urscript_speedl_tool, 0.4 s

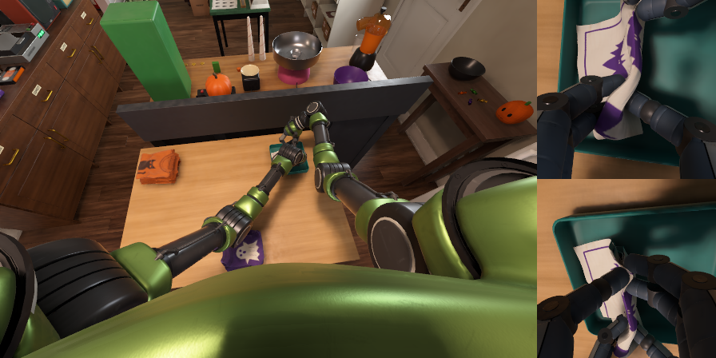R 98 783 584, -19 98 -4, 97 19 12, 0, tips 0 -6 142, 12 7 145, -12 6 145. L 102 798 502, -23 87 45, 97 19 13, 0, tips 0 5 141, 12 -9 145, -12 -9 144. Base. Camera 862, 0 90 44, 100 0 0

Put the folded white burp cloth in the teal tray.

speedl(in_tool([0.001, 0.072, 0.042, 0.04, 0.00, 0.00]), a=5) # right
rq_move(255) # right
set_thumb([0.000, 0.000, 0.000]) # right
set_index([0.000, 0.000, 0.000]) # right
set_middle([0.000, 0.000, 0.000]) # right
speedl(in_tool([-0.018, 0.069, 0.038, 0.04, 0.00, 0.01]), a=5) # left
rq_move(255) # left
set_thumb([0.000, 0.000, 0.000]) # left
set_index([0.000, 0.000, 0.000]) # left
set_middle([0.000, 0.000, 0.000]) # left
set_base([0.000, 0.000, 0.000])
